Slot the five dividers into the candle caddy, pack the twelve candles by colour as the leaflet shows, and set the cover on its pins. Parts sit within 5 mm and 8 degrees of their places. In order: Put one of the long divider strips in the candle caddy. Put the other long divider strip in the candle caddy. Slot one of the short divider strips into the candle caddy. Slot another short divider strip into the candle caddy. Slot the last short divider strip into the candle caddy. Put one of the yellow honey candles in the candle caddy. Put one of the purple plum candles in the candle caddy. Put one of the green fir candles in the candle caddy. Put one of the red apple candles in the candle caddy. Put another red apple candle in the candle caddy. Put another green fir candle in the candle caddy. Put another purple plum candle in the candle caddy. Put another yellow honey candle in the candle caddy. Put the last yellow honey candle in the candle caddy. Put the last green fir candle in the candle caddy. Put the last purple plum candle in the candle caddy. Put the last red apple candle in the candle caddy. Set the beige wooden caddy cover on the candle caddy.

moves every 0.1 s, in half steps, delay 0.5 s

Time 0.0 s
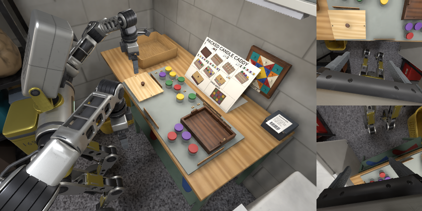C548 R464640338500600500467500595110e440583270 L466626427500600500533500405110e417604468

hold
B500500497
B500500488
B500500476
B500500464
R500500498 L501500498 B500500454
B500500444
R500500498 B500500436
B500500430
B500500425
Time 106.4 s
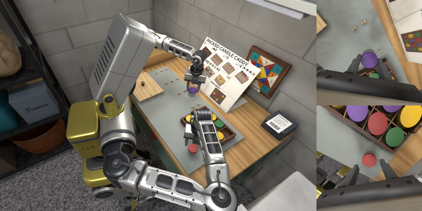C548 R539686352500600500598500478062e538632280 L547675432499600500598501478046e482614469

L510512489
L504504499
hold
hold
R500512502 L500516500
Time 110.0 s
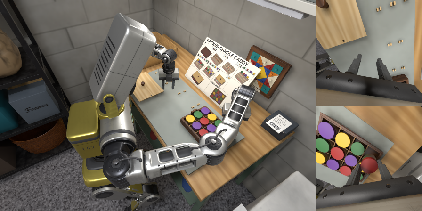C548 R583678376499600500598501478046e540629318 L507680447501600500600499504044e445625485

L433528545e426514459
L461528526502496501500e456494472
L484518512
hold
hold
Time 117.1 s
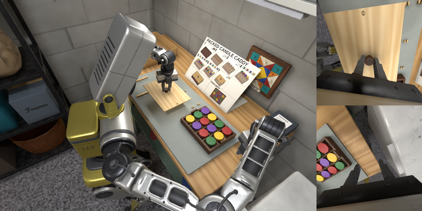C548 R579662323500600500524500403054e532623270 L510676435499600500598501521025e454629484

L593498417e585490417
L591500418e577492411
L591500420e569496405
L585506425
L575512436
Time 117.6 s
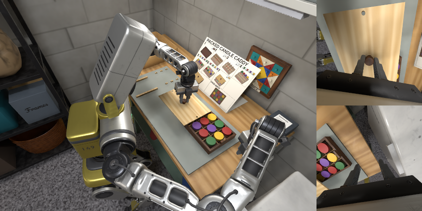C548 R579662323500600500524500403054e532623270 L534676412499600500598501521025e485624470

L551516458
L530518480
L514512497
hold
hold
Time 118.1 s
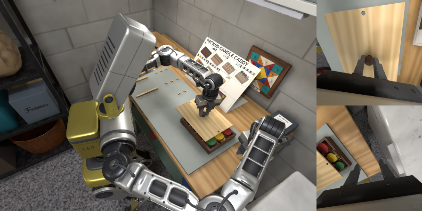C548 R579662323500600500524500403054e532623270 L556677390499600500598501521025e506623445

hold
L500510502
L500520502
L500524500
L500520500
hold
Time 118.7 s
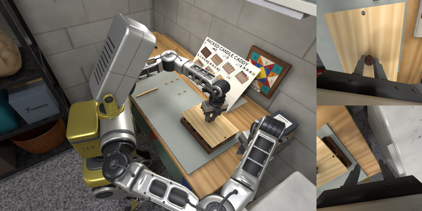C548 R579662323500600500524500403054e532623270 L562680386500600500598500521025e510625436

L500504500500500500515
L500502500500500500511
hold
L500500500
L500498500500498500500
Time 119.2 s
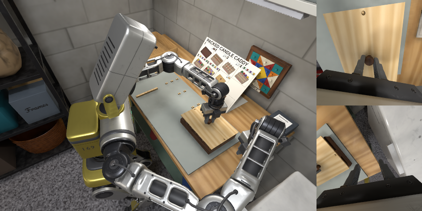C548 R579662323500600500524500403054e532623270 L562685386500600500598500521025e510627436

L500486500500494500500
L497470503500490500500
L490450509500480500500
L480434517500468500500
L468430529500458500500
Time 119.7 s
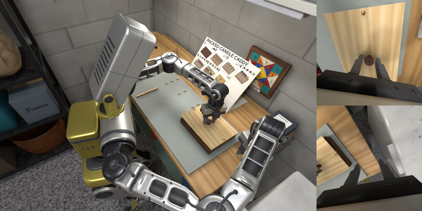C548 R579662323500600500524500403054e532623270 L562685386500600500598500521036e510628436

L457434535500452500500
L449444544500446500500
L444454549500440500500
L437464555499438502500
L434474558499434502500e444478563
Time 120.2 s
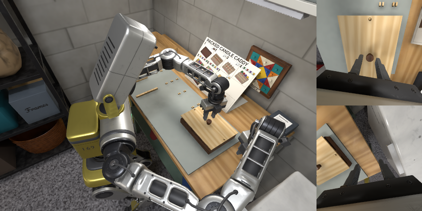C548 R579662323500600500524500403054e532623270 L560675388500600500593500536036e508623439

L426486566500428502500e432482568
L417494572500422502500e419490574
L410498578500422500500
L410500578500428500500
L416504570500440502500
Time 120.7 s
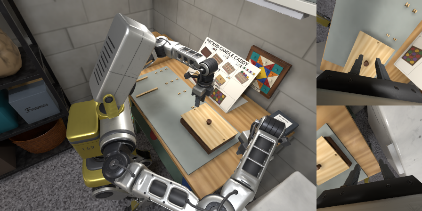C548 R579662323500600500524500403054e532623270 L546661400500600500564500577036e498614453

L429508561500454502500
L451512543500470502500
L471514526500484502500
L488510511500494502500
L497506503500498502500
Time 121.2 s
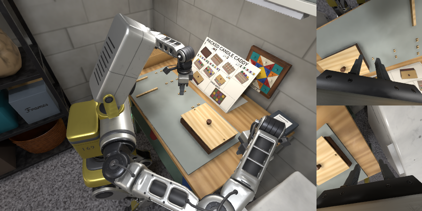C548 R579662323500600500524500403054e532623270 L524659419501600500501500600036e476613472

hold
hold
hold
hold
hold
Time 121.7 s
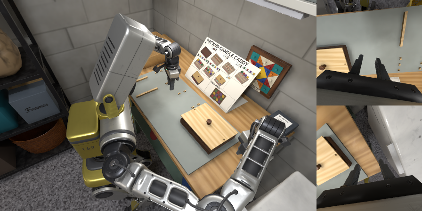C548 R579662323500600500524500403054e532623270 L512662429500600500476500597036e462617480

hold
hold
hold
hold
hold
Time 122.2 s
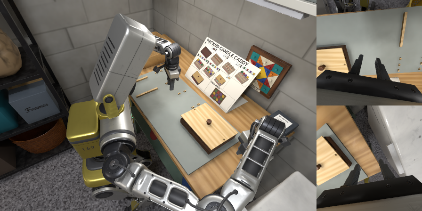C548 R579662323500600500524500403054e532623270 L512662429500600500476500597036e463617480

hold
hold
hold
hold
hold
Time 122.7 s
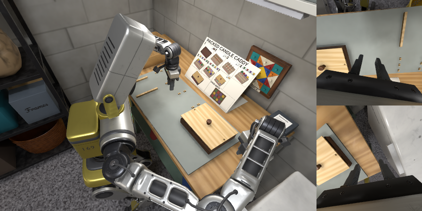C548 R579662323500600500524500403054e532623270 L512662429500600500476500597036e463617480

done
